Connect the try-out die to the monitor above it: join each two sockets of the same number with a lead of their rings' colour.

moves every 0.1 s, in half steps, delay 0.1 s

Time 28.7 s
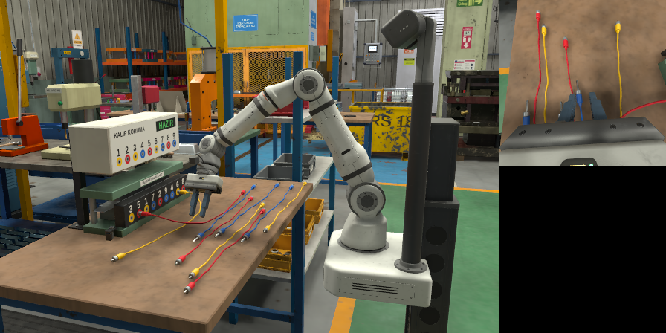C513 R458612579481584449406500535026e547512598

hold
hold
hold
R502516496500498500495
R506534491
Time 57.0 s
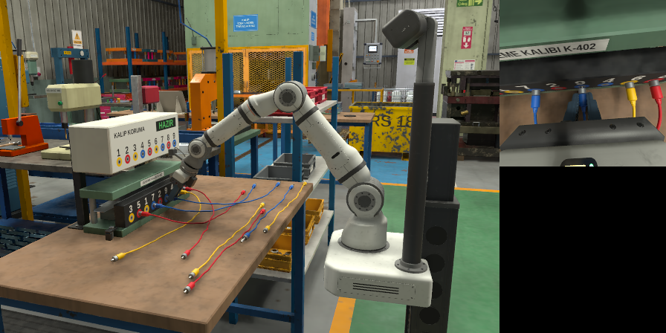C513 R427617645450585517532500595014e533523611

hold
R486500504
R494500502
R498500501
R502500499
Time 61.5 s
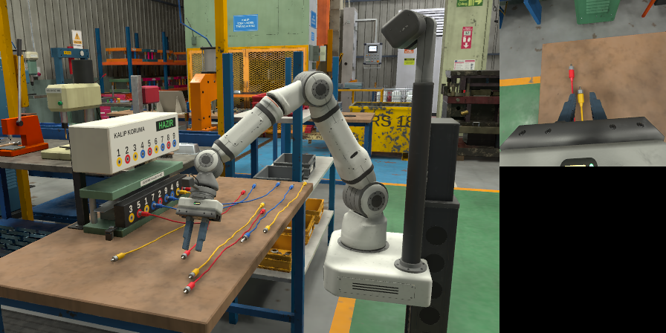C513 R462612514483584449405500532026e546515573

hold
R502502499500500500495
R502516496
R504532492
R505546489
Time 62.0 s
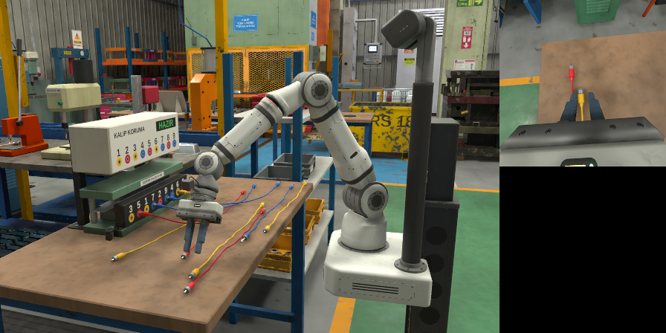C513 R462615513483584449405500532021e545515573

R504552488
R503544491
R503530498
R499516503
R494504502
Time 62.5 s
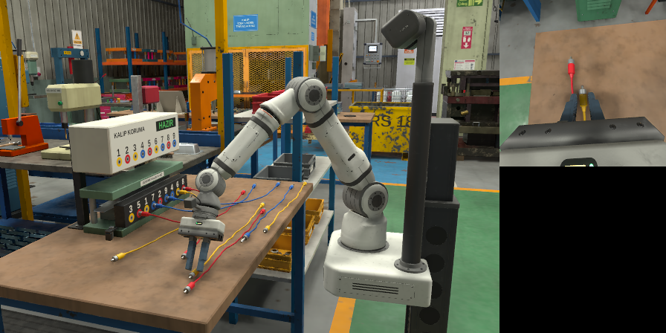C513 R463625511483584449405500532021e541518570

R494500502
R497500502
R498508501
R498514501
R500512500
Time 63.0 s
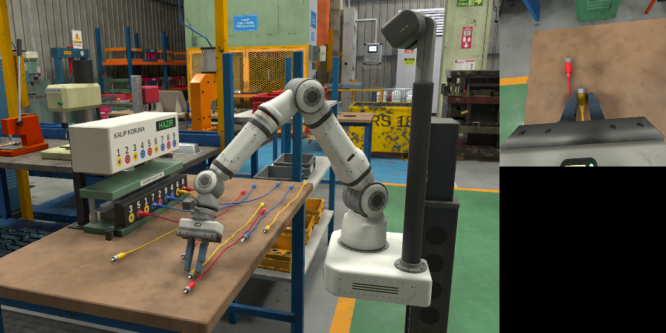C513 R462626512483584449405500532021e539519570

hold
hold
R500500500500500500479
hold
hold
hold
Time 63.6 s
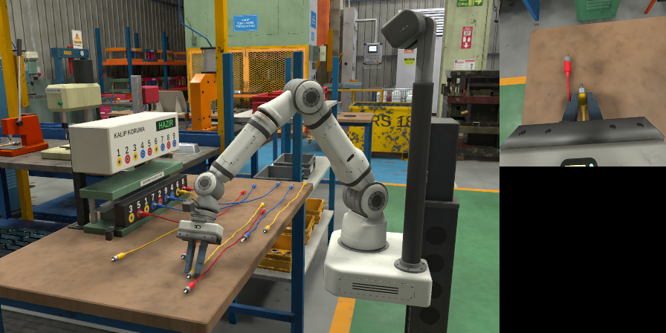C513 R462627512483584449405500532015e539520569

hold
hold
R499480503
R496458508
R487442523500508500500
R477442537500518500500
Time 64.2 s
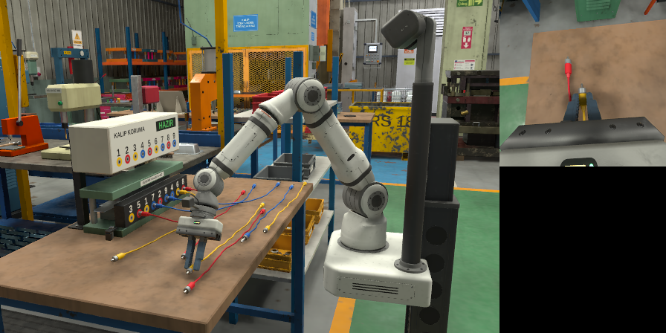C513 R462623513483584449405500532014e541518570

R468458550500530500500
R463476556500536500500
R462486559500538500500
R462486562500540500500
R465486562500540500500
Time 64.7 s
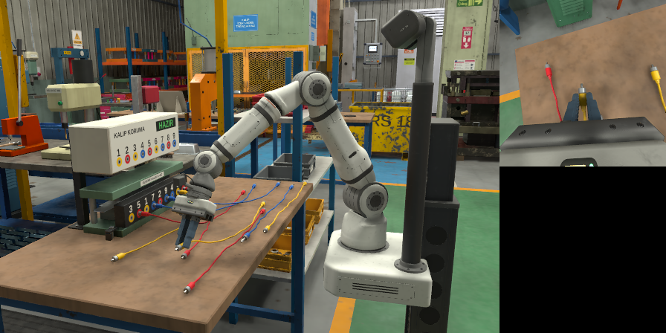C513 R453614526470584455417500556014e545514576

R463488563501540502500
R462488562501538502500
R465488562500538500500
R465490562500540500500
R463492563500540500500
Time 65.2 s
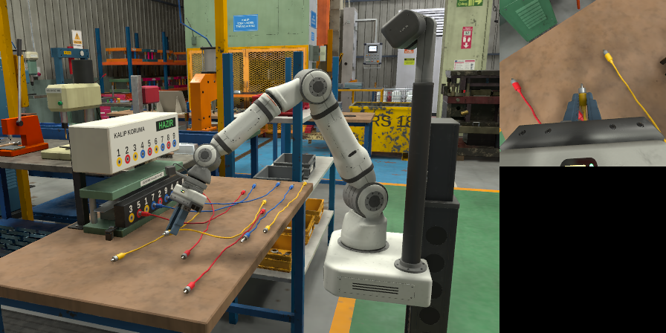C513 R444610542456584468442500582014e547513580

R463496563502540499500
R464498565502540499500
R466500564500540500500
R466500564500540500500
R466502564500540500500
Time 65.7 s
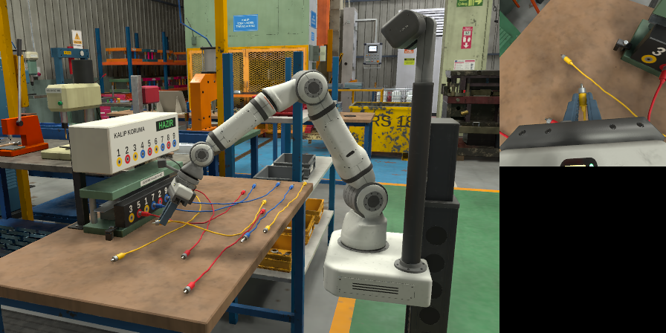C513 R435609558448584485472500596014e544514582

R467504566501540502500
R467504566501540502500
R466504564500540500500
R466506564500538500500
R467510563500536500500
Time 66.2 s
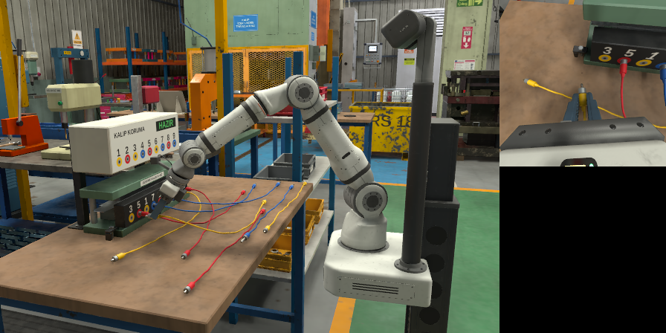C513 R425610577446584506512500599014e538518584

R463522549500528500500
R458536535500516500500
R461532521
R470518513501502502500
R484504506
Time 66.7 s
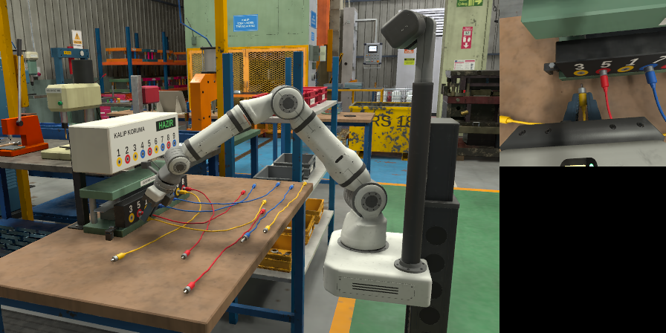C513 R415616588449584517532500595014e527526586

R494500502500500500500
hold
R500500500
hold
hold
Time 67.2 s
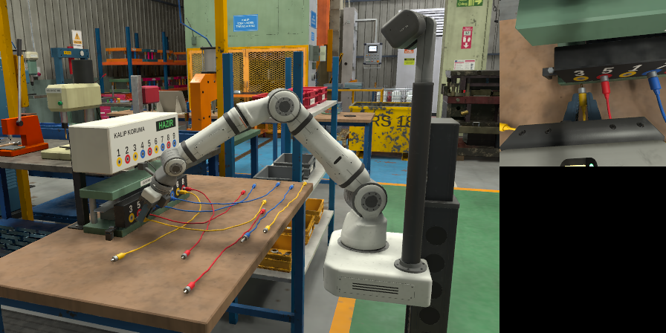C513 R412617590449584518533500595014e525527586

R494498502
R486498504
R483500507
R484500506
R486498504
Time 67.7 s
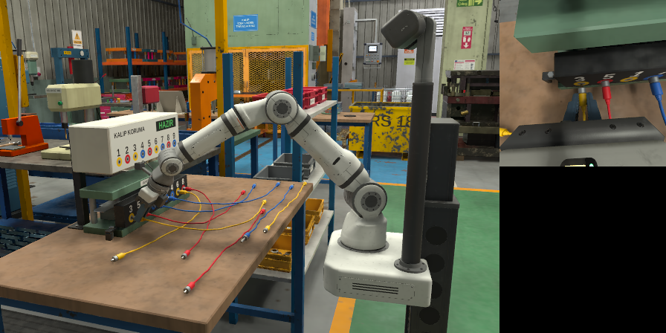C513 R410617591449584518533500595014e524529586

R480500506
R478502507
R480502506
hold
hold
